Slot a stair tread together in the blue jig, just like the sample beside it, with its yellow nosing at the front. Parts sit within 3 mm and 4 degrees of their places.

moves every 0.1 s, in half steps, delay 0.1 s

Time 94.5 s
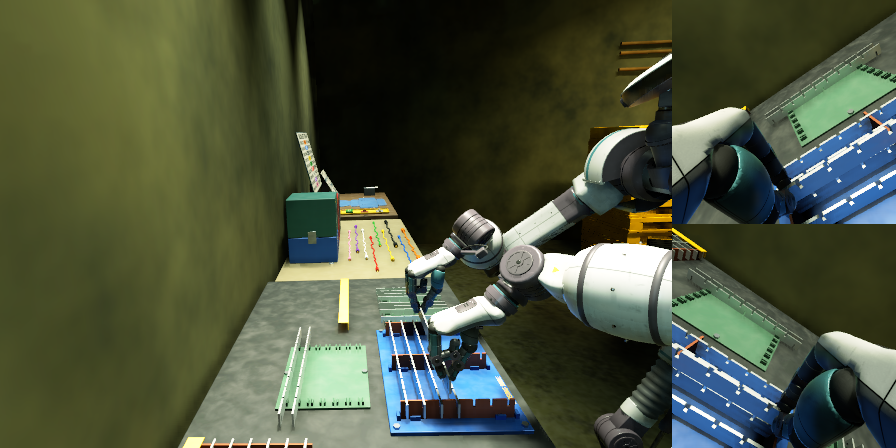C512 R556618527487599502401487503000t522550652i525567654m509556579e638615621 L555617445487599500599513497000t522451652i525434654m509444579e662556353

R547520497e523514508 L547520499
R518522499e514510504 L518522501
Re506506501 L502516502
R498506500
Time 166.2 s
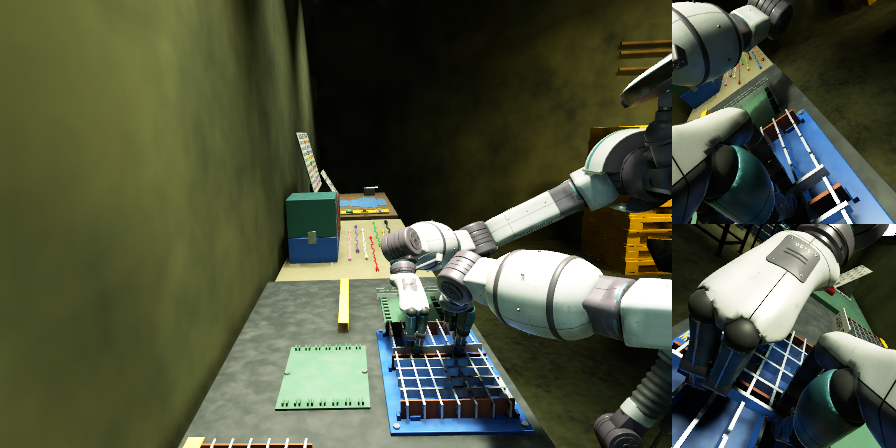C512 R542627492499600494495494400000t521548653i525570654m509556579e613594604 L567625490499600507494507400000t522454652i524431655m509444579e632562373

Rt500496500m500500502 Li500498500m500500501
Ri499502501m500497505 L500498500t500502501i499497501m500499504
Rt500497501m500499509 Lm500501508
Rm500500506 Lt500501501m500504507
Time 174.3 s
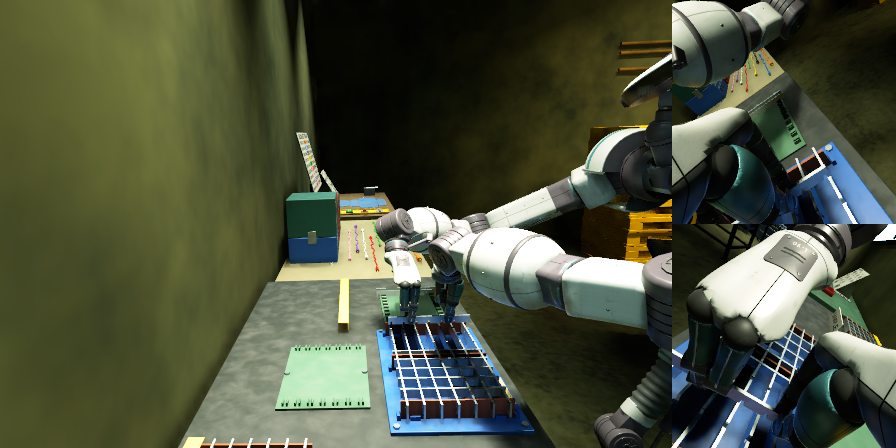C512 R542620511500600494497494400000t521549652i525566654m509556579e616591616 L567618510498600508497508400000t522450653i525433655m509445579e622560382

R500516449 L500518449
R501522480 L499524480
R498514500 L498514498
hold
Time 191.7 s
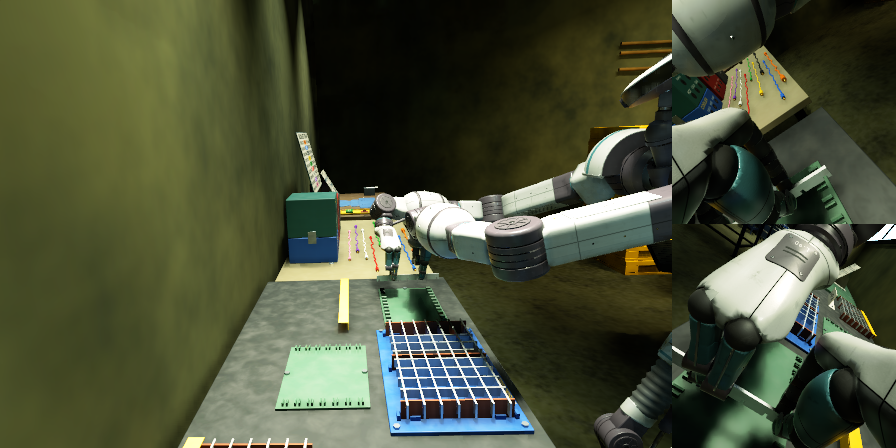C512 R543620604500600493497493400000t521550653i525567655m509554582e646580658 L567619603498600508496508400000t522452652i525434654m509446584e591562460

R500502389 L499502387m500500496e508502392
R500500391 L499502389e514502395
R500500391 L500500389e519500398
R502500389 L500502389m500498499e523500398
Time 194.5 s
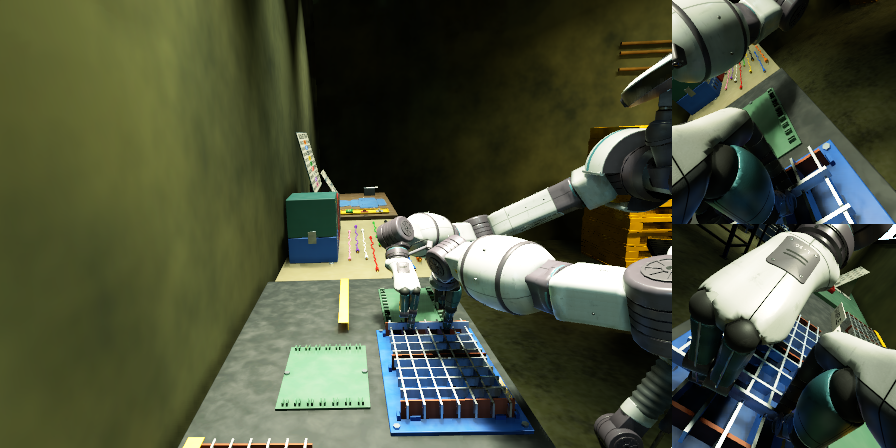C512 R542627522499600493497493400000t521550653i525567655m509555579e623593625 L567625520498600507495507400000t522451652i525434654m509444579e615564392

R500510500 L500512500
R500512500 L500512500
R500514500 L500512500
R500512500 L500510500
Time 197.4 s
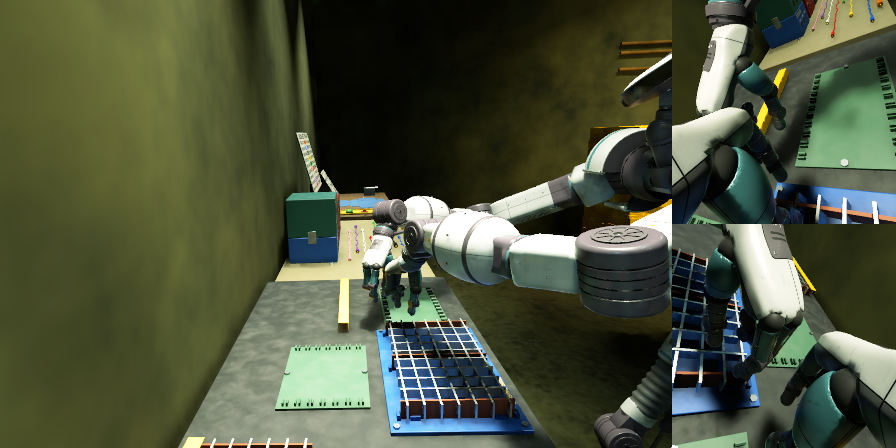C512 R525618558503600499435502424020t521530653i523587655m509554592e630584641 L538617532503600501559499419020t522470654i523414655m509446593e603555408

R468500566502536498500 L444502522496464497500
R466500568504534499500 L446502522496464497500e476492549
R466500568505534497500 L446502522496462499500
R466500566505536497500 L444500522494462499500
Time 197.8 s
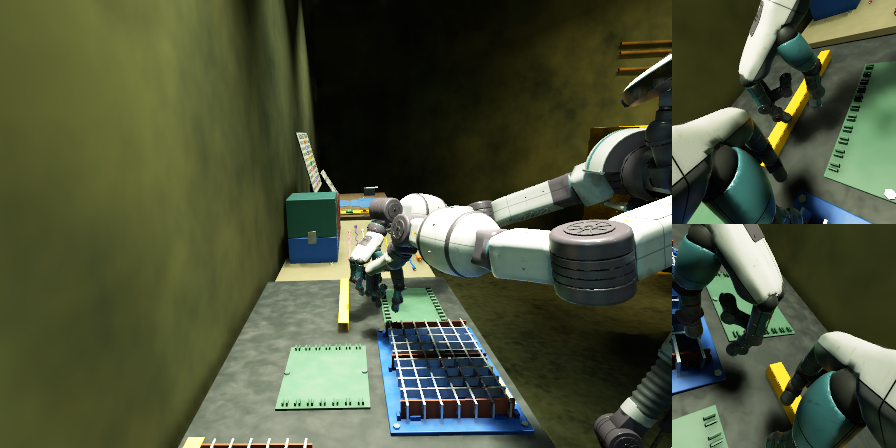C512 R518618573506600500417505444020t521530653i523587655m509554593e631582644 L526617536505600500579496438020t522470654i523414655m509446593e598554418

R466502566505536497500 L444502520494464499500
R466500566505536497500 L444502522496464499500
R466500568507536497500 L444504522496464499500
R468500568506536499500e495484505 L446502520496462499500e480490568
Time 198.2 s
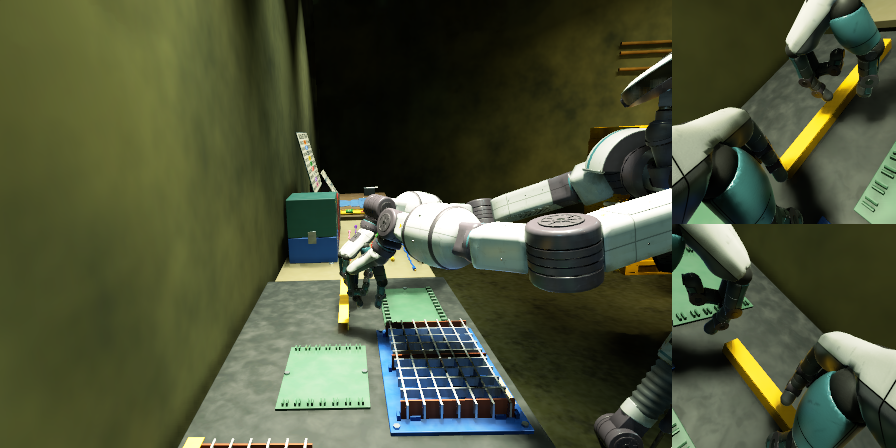C512 R510618588509600501405509469020t521530653i523587655m509554593e631580645 L514617541508600499592492462020t522470654i523414655m509446593e593554432

R466500568504536499500 L446500520494462499500e481486572
R466502568504536499500 L446504520494464499500e484492577
R469520560505532497500 L448520521496466497500e488504577
R474536553505528497500 L455536518496470499500e493512572
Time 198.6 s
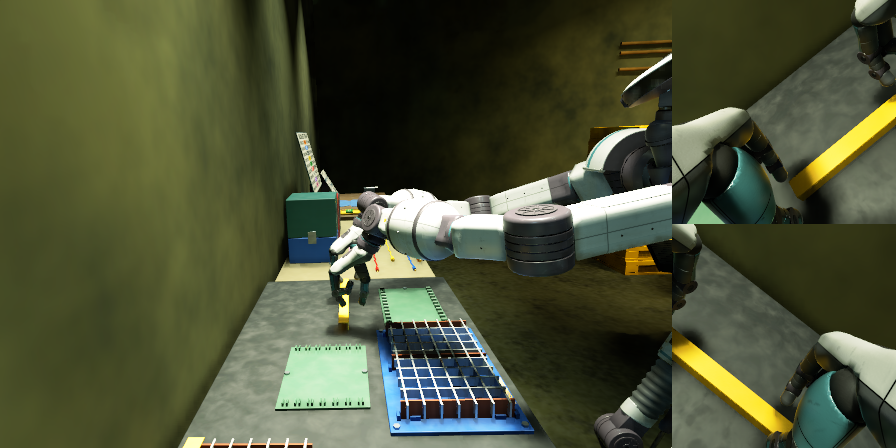C512 R503619602512599500401512495020t521530653i523587655m509554593e629578644 L503618545511599500599489488020t522470654i523414655m509446593e590552448

R483546530504518499500 L474546510496482499500e499520548
R493538509 L489540504e503518521
R500522498 L498524498
hold
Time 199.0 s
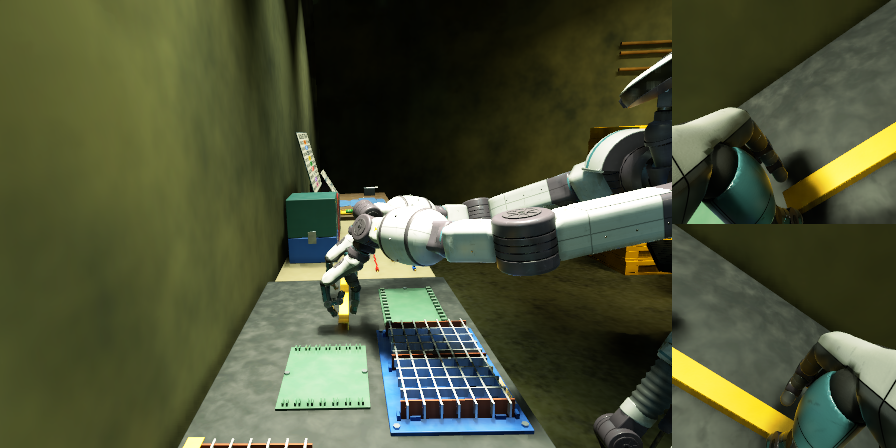C512 R501627606513599501401513503020t521530653i523587655m509554593e628580643 L499626547512599499599488496020t522470654i523414655m509446593e590556455

R502500498
hold
hold
hold
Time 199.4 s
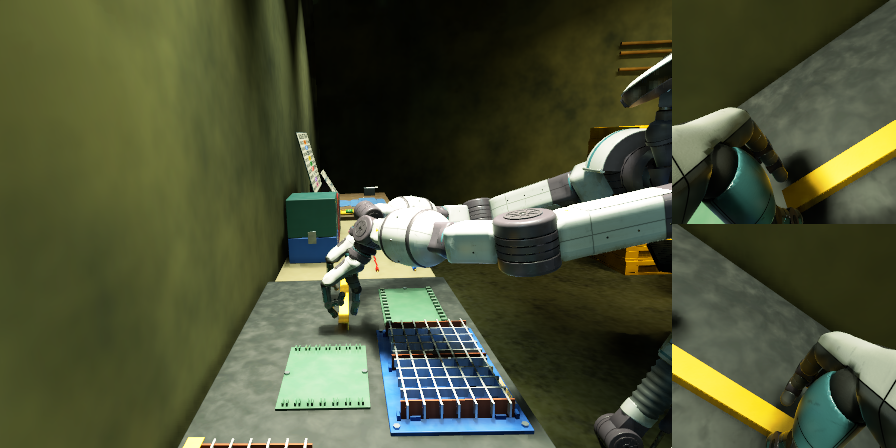C512 R501627606512599501401512503020t521530653i523587655m509554593e629580643 L499626547512599499599488496020t522470654i523414655m509446593e590556454

R500502512 L500502512
R500502528 L500504528
R500506553498500498500 L500508553
R500510569 L500512567500498498500
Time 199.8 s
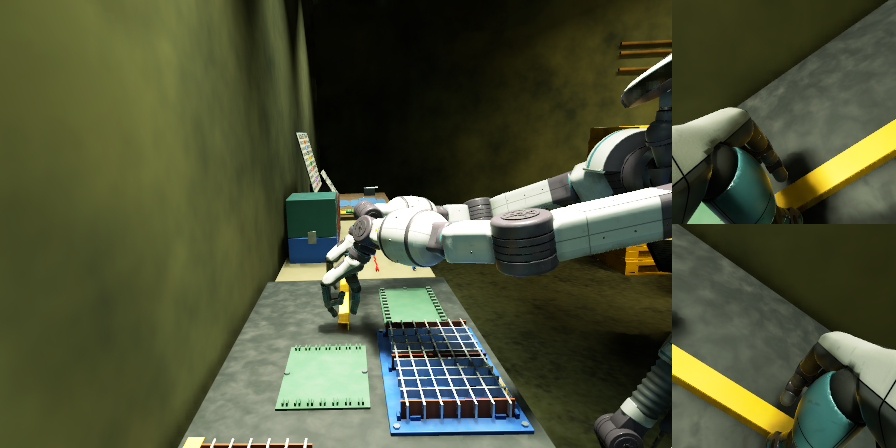C512 R501628612513599501401513503020t521530653i523587655m509554593e630580644 L499627552512599499599488496020t522470654i522414655m509446593e590557460

R500516567 L501516563
R501520549500500498500 L499520546e504504551
R500520524 L501522522
R499520506 L501522506
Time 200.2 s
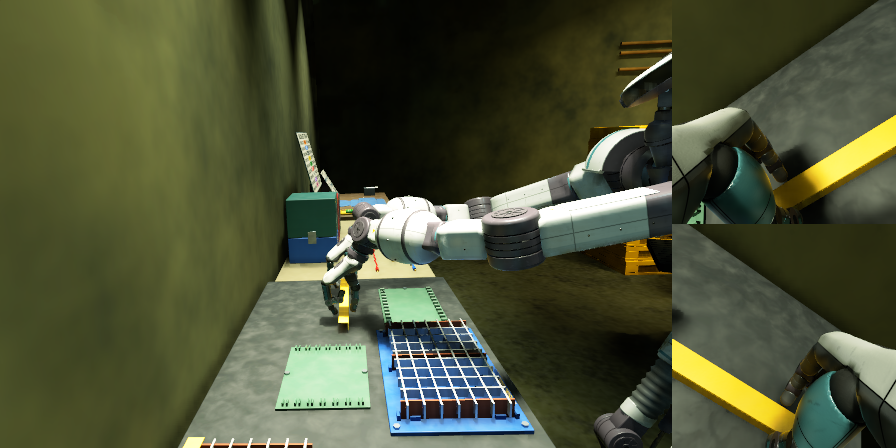C512 R501632623514599500401514503020t521530653i523587655m509554593e631580646 L499631563513599499599487497020t522470654i523414655m509446593e591558472

R500522498 L500524498
R498520500 L500520502
R500512502 L500512502
hold
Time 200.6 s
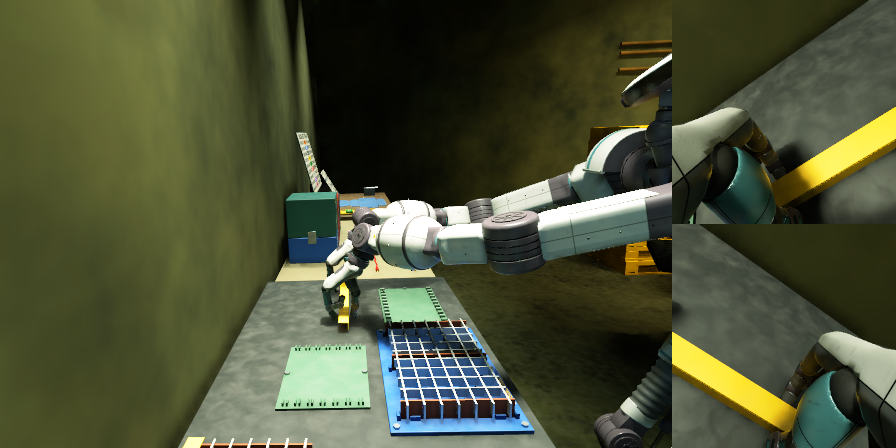C512 R501636623514599500401514503020t521530653i523587655m509554593e631581645 L499635563513599499599487497020t522470654i523414655m509446593e591561473

hold
R500500500
hold
hold
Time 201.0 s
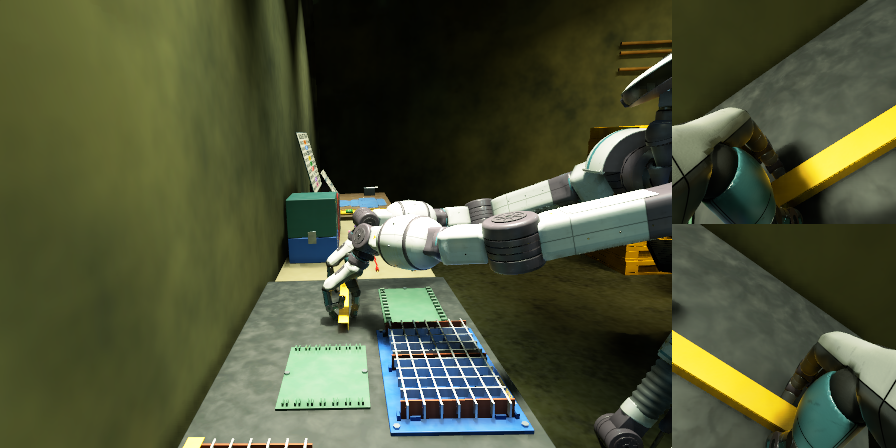C512 R501636623514599501401514503020t521530653i523587655m509554593e631581645 L499635563513599499599487497020t522470654i523414655m509446593e591561473

R500500498500502500500t500504500i500495500 L498498502498502498500t500496500i501505500
Rt500506500i500494500 Lt500494500i501506500
Ri500494500 Li501506500
R500502500t500505500i501494500 Lt499495500i500506500
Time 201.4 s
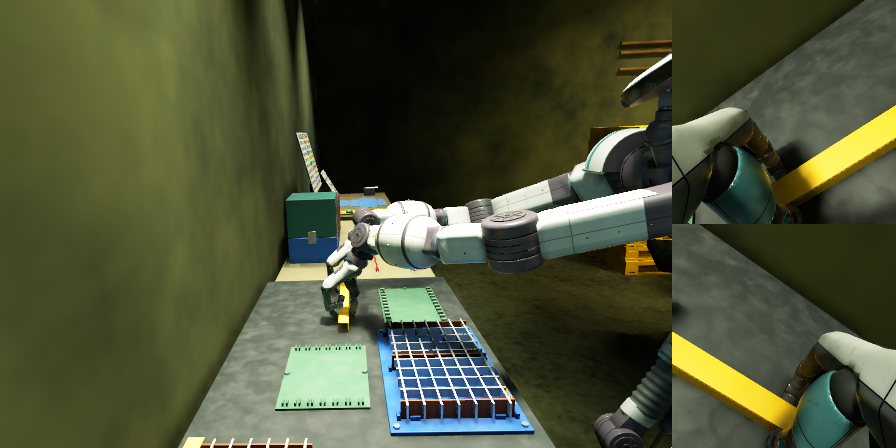C512 R501636623514599500401514504013t522534654i523581655m509554593e631581645 L499635563514599499599486496013t522466654i523419655m509446593e591560474

R500502500t500499500i501494500 Lt499500500i500506500
Ri501494500 Lt500501500i501506500
Ri501494500 L500500500t500498500i500502500
Rt500509498i501493498m500500499 Lt501484496i502514496m500500498
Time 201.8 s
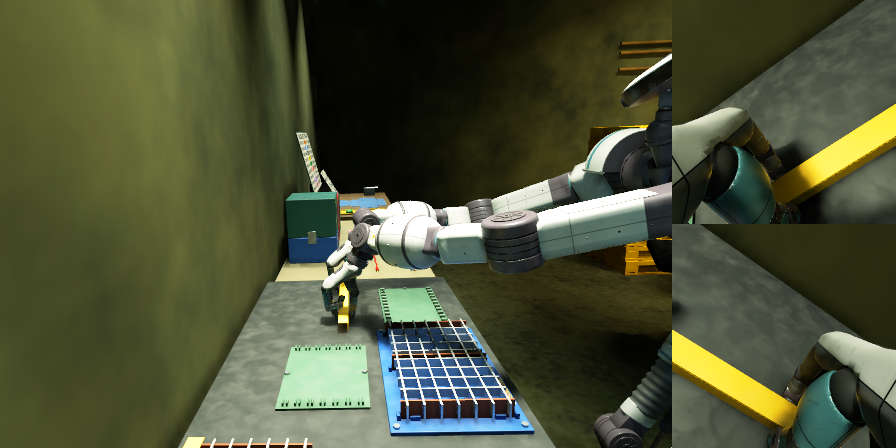C512 R501636623514599500401514504011t521534654i524575655m509554593e631581645 L499635563514599499599486496011t521466654i524424655m509446593e591560474

Rt502524493i503480492m500500496 Lt503470490i505526489m500501496
Rt504537487i506469485 Lt504461484i507536482
Rt505538485i507466483m500500496 Lt504463485m500500496
Ri507466483m500500496 Lt504463485i505536483m500500496
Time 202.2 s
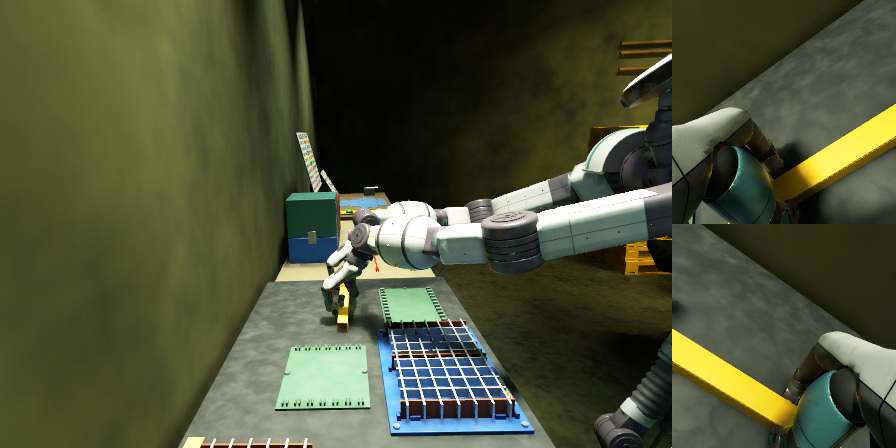C512 R501636623514599500401514504006t521537653i524573654m509555589e632581645 L499635563514599499599486497005t522462653i525426655m509446589e591560474

Rt504537485m500500496 Lt504463485m500500496
Rm500500496 Lm500500496
Rm500500496
Lm500500496
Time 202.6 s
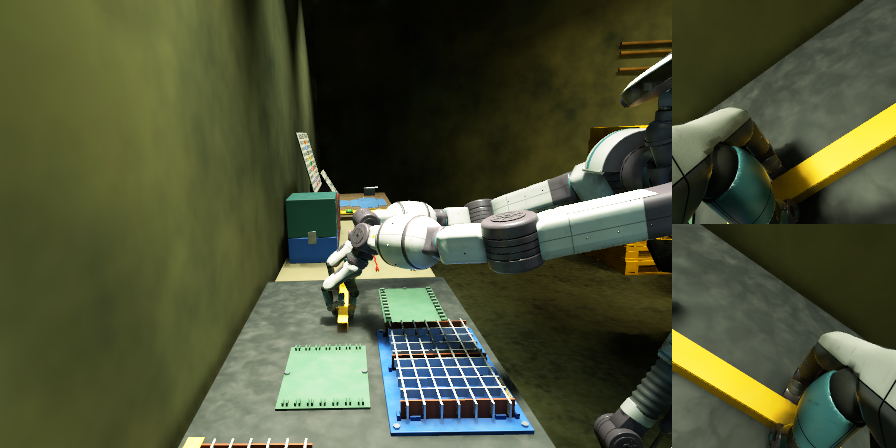C512 R501636623514599500401514504006t521538653i524573654m509555584e632581645 L499635563514599499599486496005t521462653i524426655m509446584e591560474

Rm500500496
Lm500500497
Lm500499498
Rm500501498
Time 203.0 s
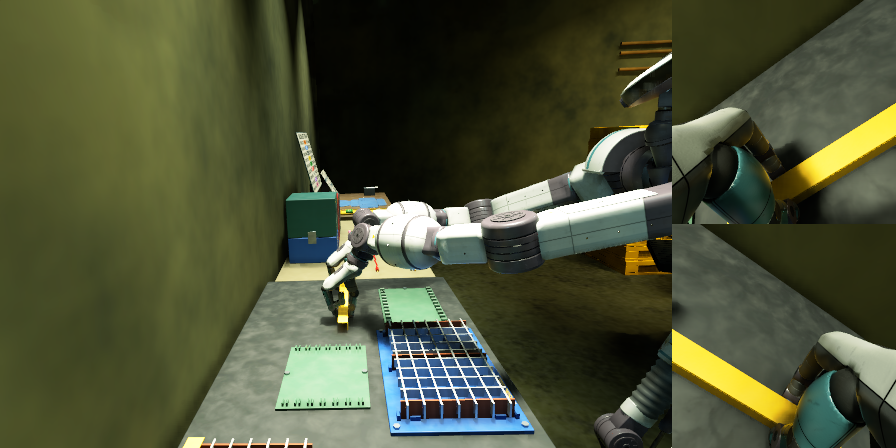C512 R501636623514599500401514504006t521538653i524573654m509555580e632581645 L499635563514599499599486496006t521462653i524426655m509445580e591560474

R502496500 L500496500m500498498
hold
R502496500 L502496498
L502498498
hold
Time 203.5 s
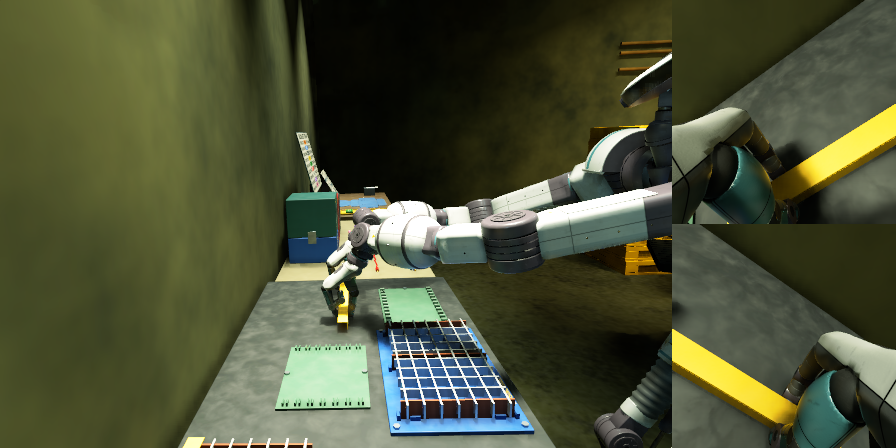C512 R502636623514599500401514504006t521538653i524573654m509556579e632581645 L499634563514599499599486496007t521462653i524426655m509444578e591560473

hold
R500488500 L500488500
R500474500 L500474500
R503450496e497476510 L503450496
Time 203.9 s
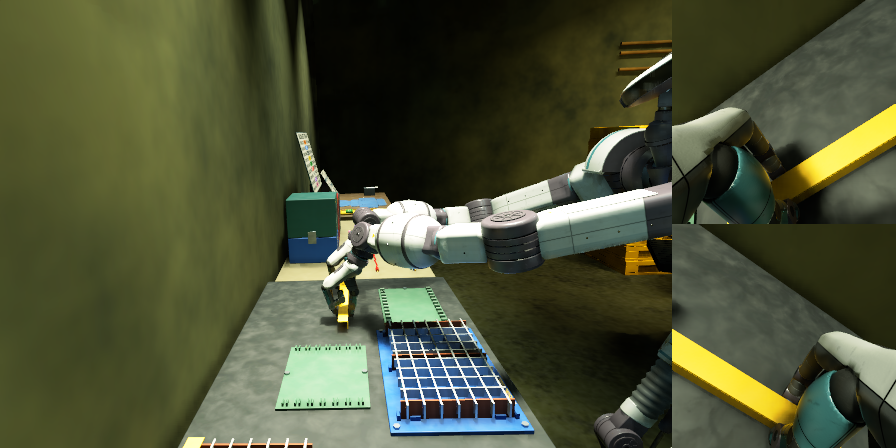C512 R501634623514599500401514504006t521538653i524573654m509556579e632581646 L499632563514599499599486496007t521462653i524426655m509444578e591559473

R510432489 L510432489
R525430465 L525432465e489464438
R545448440 L543448440e492472404
R558472424 L556474421e501488385
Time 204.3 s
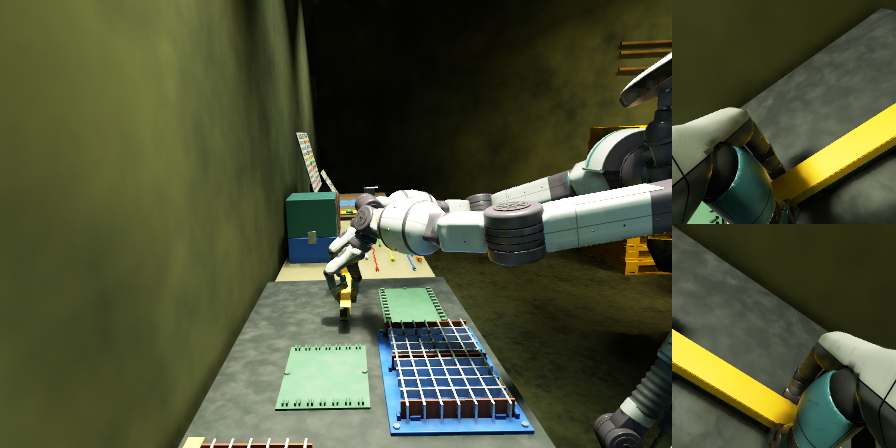C512 R507621616514599500401514504006t521538653i524573654m509556579e634577650 L505620556513599498599487496006t521462653i524426655m509444578e589553460

R563488416 L561488414e507496384
R565500415500498498500 L563500414500500498500e515500387
R565502417 L563502414e520500392
R563498416 L563498414e524498396
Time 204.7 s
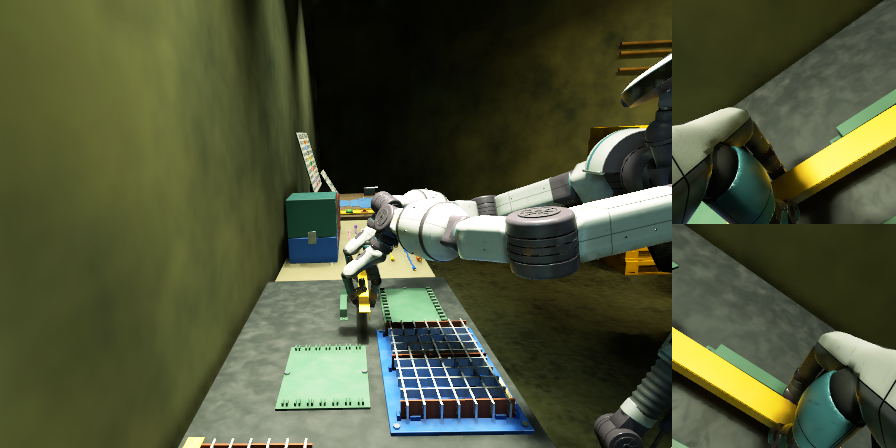C512 R520620598513599501401513504006t522538653i524573654m509556579e638580653 L518618538512599499599488496006t521462653i524426655m509444578e592552435

R565500415 L566500413e529500399
R566502413 L564502412e533500402
R563498414 L562498412e537496404
R565502415 L564502412e541496405
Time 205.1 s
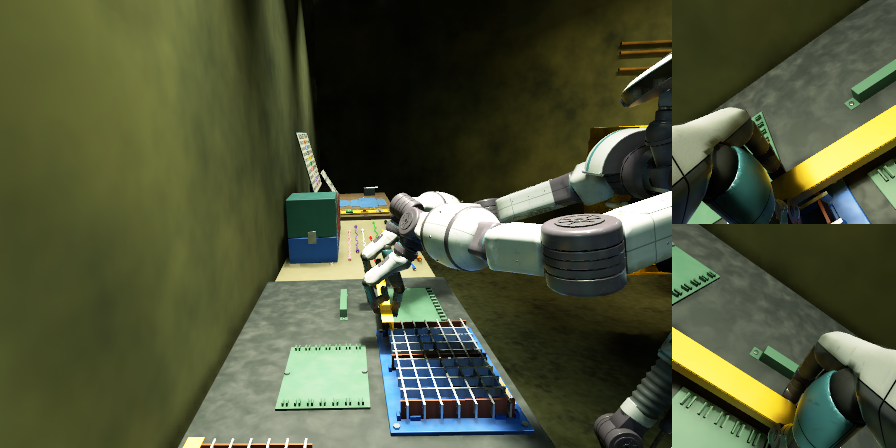C512 R534620580513599501401513504006t522538653i524573654m509556579e640583652 L532619520512599499599488496006t521462653i524426655m509444578e599552414

R563498416 L563500414500500500500e546496408
R563498416500498500500 L563500414e552496411
R563498414 L564498412e555494413
R565500415 L564500412e559494414
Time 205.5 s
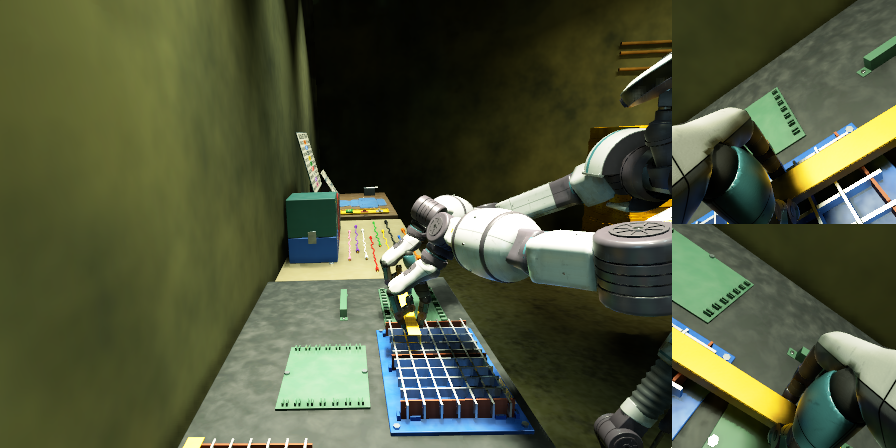C512 R547620561512599501401512503006t522538653i524573654m509556579e639587648 L545618502511599499599489496006t521462653i524426655m509444578e610551394

R565502415 L564502412e563494416
R563500416 L563500414e567492419
R563498416 L563500414e573490420
R563498416 L563500414e578490423
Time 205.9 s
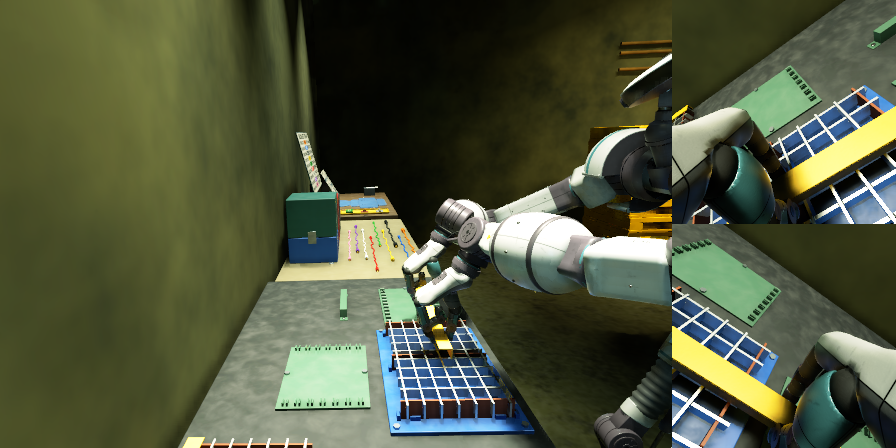C512 R561620543512599501401512503006t522538653i524573654m509556579e634593640 L559619484511599499599489496006t521462653i524426655m509444578e625550376

R563498416 L564500412e584488426
R563500416 L566500413500500500500e592488429
R563498418 L563500414e595486431
R558500424 L559502420e592486441
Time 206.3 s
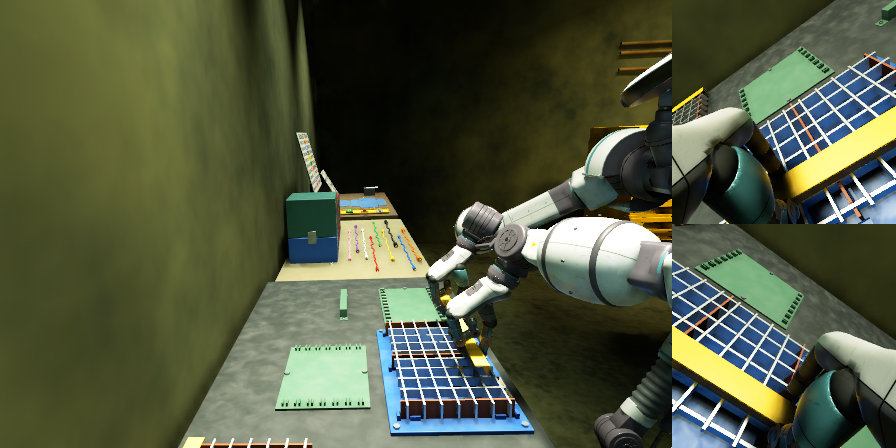C512 R575620525512599501401512503006t522538653i524573654m509556579e629598628 L573618465510599499599490496006t521462653i524426655m509444578e644547361

R550508435 L551510431e582490452
R530514460500500500500 L531514456
R512520486 L513520482
R500516500 L503516496
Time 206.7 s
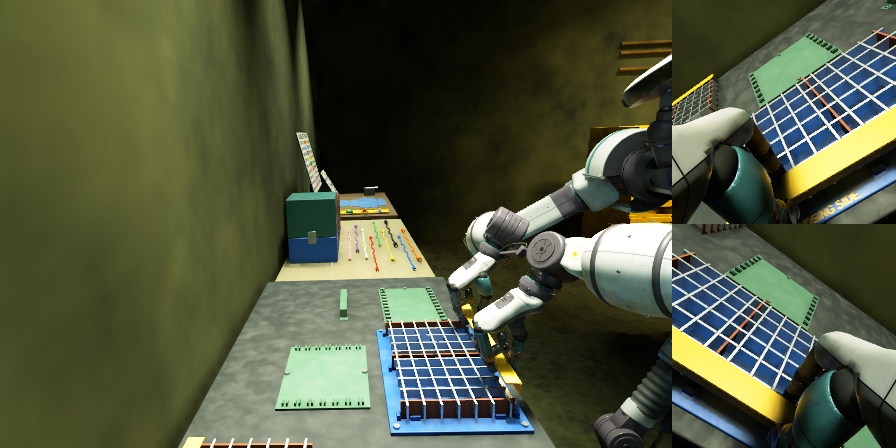C512 R582623515511599501401511504006t522538653i524573654m509556579e627603620 L581622456511599500599489496006t521462653i524426655m509444578e656546354

hold
L498500498
hold
hold
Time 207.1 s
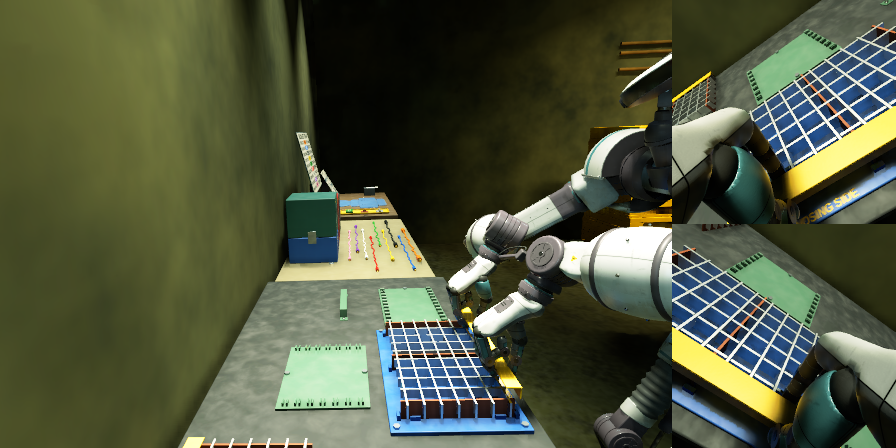C512 R582624515512599501401512503006t522538653i524573654m509556579e627603620 L580623456511599499599489497006t521462653i524426655m509444578e656547354

hold
hold
R497502504500498498500 L498502500
R493506503499496496500 L498504500498498498500
R493508503 L498508500
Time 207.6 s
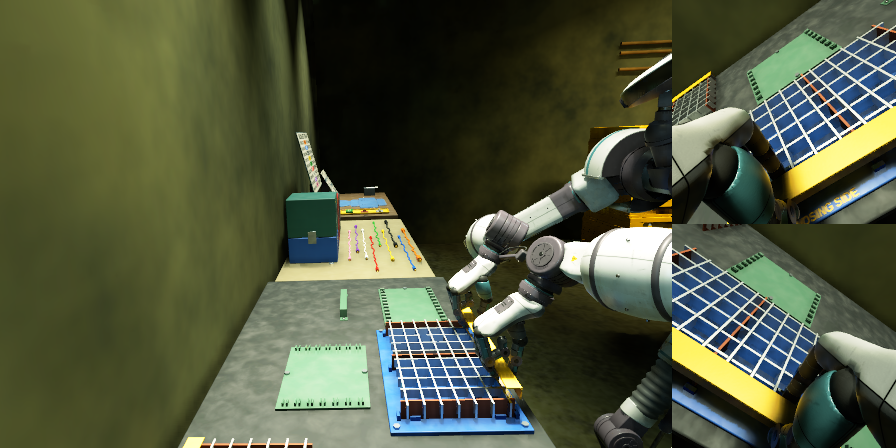C512 R582624515513599501401513503006t522538653i524573654m509556579e627603621 L580623456512599499599488497006t521462653i524426655m509444578e655547355

R495510503 L496510499
R495510503 L498510500
R495508503 L498506500
R495506503 L498506500
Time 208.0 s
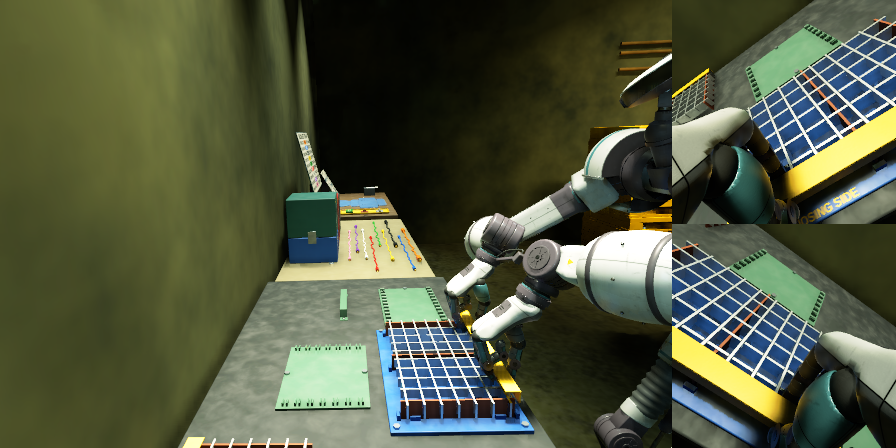C512 R581627515514599501401514502006t522538653i524573654m509556579e628604621 L580625456513599499599487498006t521462653i524426655m509444578e654548355

R498508502 L498510500
R500510502 L500512498
R500506502
hold
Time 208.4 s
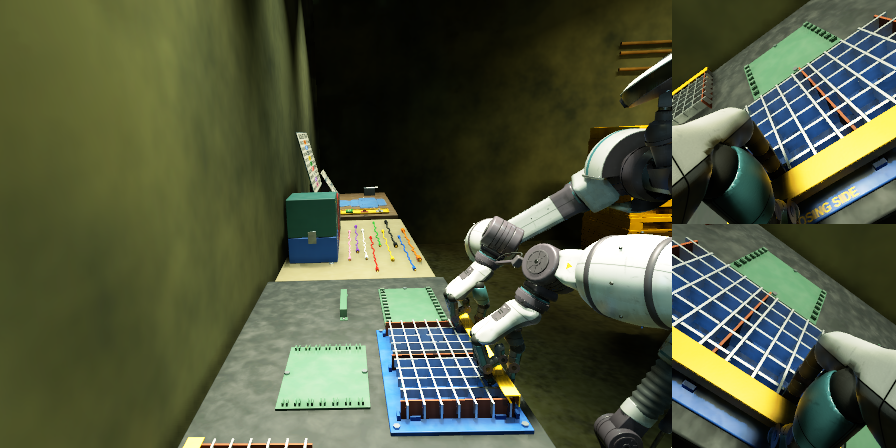C512 R581629515513599501401513502006t522538653i524573654m509556579e629604621 L580627456513599499599487498006t521461653i524426655m509444578e654549355

L500500500
hold
R500500502t502532488i505471487 L500502498t505468488i506530487
R500502502t501514496i502487496 L500502498t502486496i502513496
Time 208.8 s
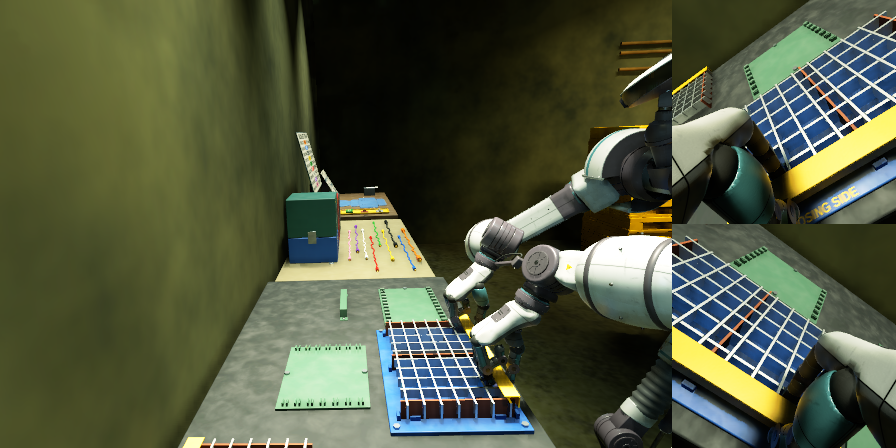C512 R581629515514599501401513502006t522538653i525573654m509556579e629605621 L579627456513599499599487498006t521461653i524426655m509444578e654549355

R500504502t499500500i499500500 L500504498t500501500i500500501
R502504500t499499500i498500500 L500504500i500499500
Ri499500500
R500500502t500500499i500500499 Lt500500499i500500499
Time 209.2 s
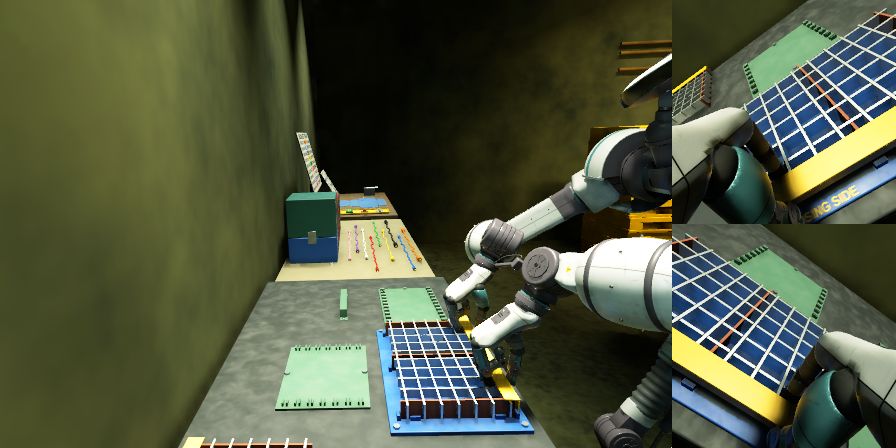C512 R581630515513599501401513502010t522535653i524576655m509556579e629605622 L579628456512599499599488497010t521464653i524423655m509444578e654549355

Rt500499499i500501499 Lt500501499i500499499
R500498500t500495500i499506499m500500502 L500496500t500505499i499494499m500500502
R500494500t499491500i498512500m500498505 L500494500t500508500i499490499m500500505
R500492500t499490500i497517499m500499509 L500492500t500510500i498485499m500502509
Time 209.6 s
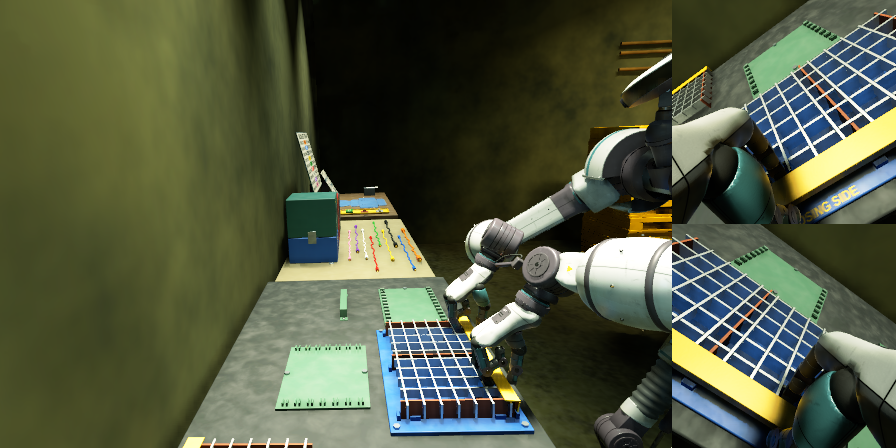C512 R581629515514599501401514502016t522531653i523579654m509555581e629605622 L580628456512599499599488497017t521469653i523420654m509444580e654549355

R498492500t500490500i497521499m500499505 L500490500t500510501i497481500m499502509
R496490501t500492500i497524499m500500503e492490501 L498490500t500509501i497478500m499501509
R494490501i497523500m500500506e492488501 L494490499i498480500
R492490501i497521500 L492488501i498482500
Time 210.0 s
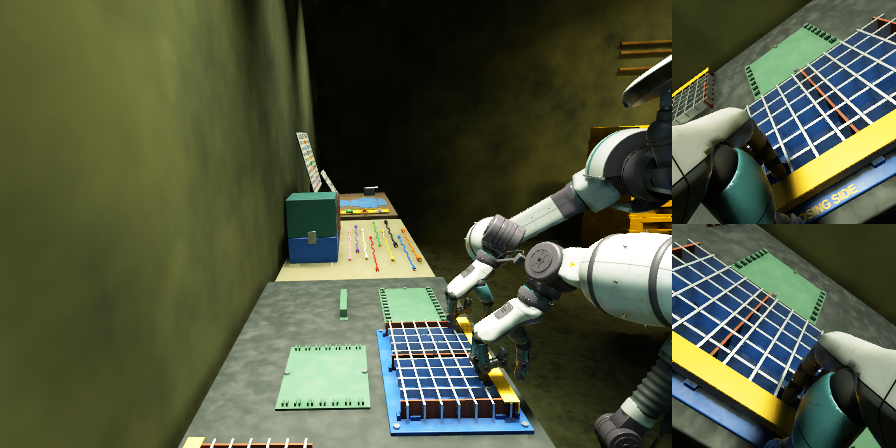C512 R582627515514599501401514501032t521520653i522592652m509554588e628603622 L581626456513599499599487497032t521479654i522408653m508446591e655548355

R490484500i497520501 L490482500i498483500
R490478502 L492482501i498484500m500500501
R496482501i499508501 L496482499i500499501
R502460502500500502500i501490501m500500501 L503458496i501510501
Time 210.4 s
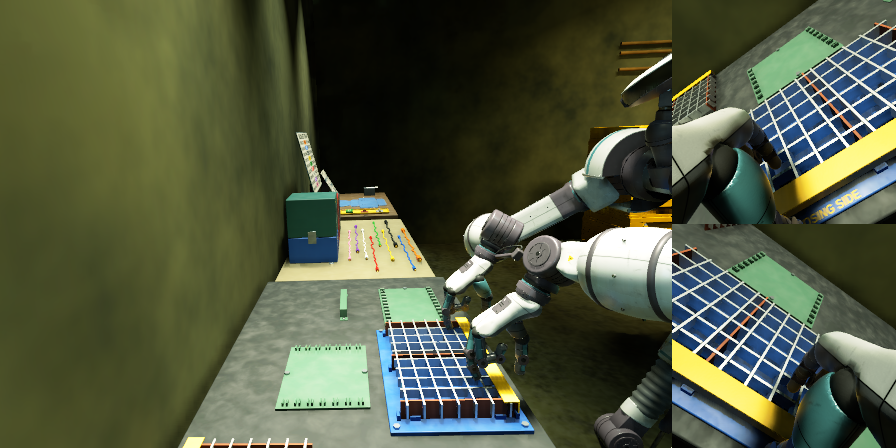C512 R580623516514599500401514502043t521519653i519611654m509554592e626602621 L579622456512599499599488497042t521481654i520391654m508446593e655547355

R509434507501500506500i502486501e475460506 L509434491501500504500i501512501e518472489
R518412517500500512500e461416533 L517412482502500512500e542464478
R526402528500500516500e460382553 L525402471502500516500i500504500e563466471
R531402533501500520500i500498500e467368560 L527402466501500518500e575470469
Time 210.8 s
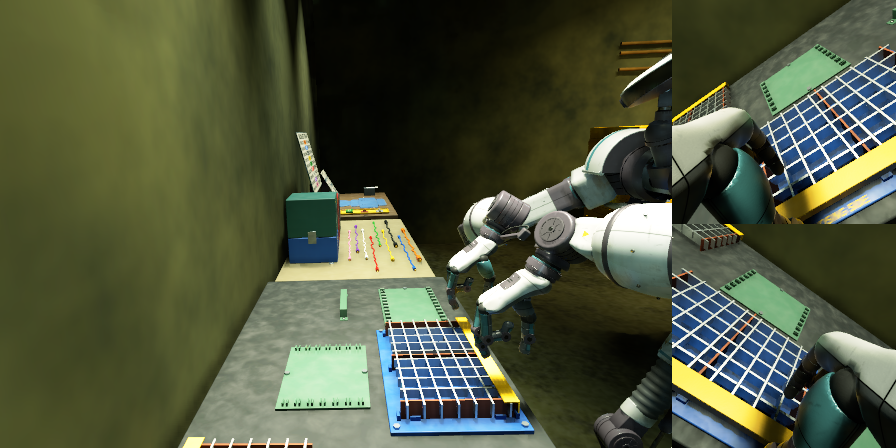C512 R583606519505600500400505502036t521519653i521597655m509554593e620586627 L582604452505600500600495497036t521481654i521403655m508446593e664540350

R533408533501500520500e475362557 L527408466501500520500i500501500
R526428528500500516500e487384545 L523430471502500516500
R517452519500500510500e496430528 L515452480500500510500
R506476511e499472510 L505476491499500506500
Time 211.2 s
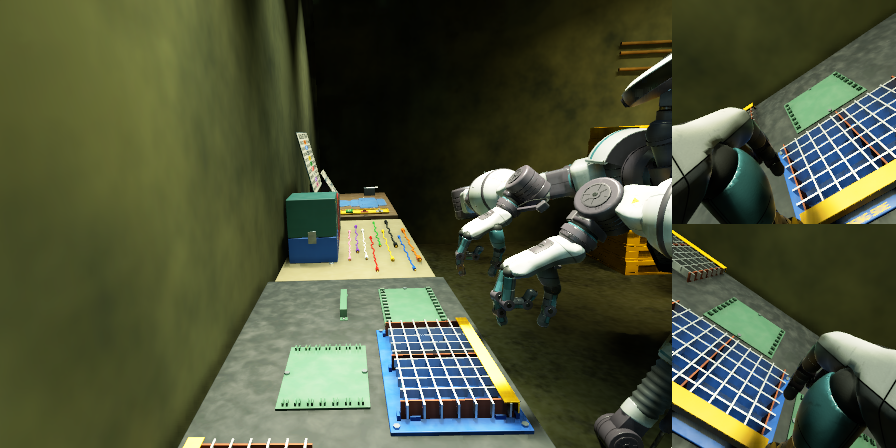C512 R589590525491600500400491502035t521519653i521597655m509554593e617563637 L587588446492600500600508497036t521481654i521403655m508446593e678536346

Re498492502
hold
hold
hold
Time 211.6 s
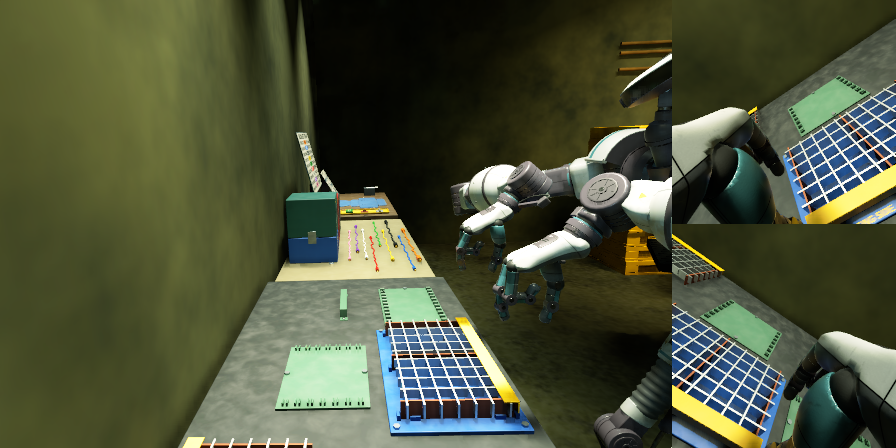C512 R588589525492600501400492502035t521519653i521596655m509554593e616562637 L587587446491600500600509497036t521481654i521403655m508446593e679536345

hold
hold
R500500500
hold
